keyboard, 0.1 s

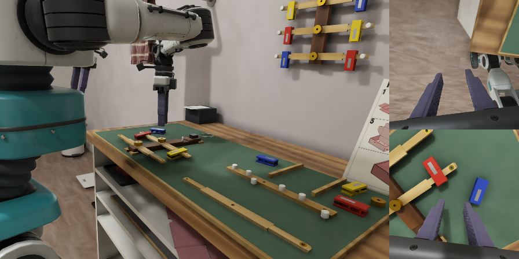R -109 208 975, -1 100 -1, 9 1 100, 38. L -478 140 1107, -15 97 -19, 80 0 -59, 45. Base. Camera 279, 1 23 97, 100 -4 0

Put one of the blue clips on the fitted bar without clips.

R> a4 f1 w14 e2
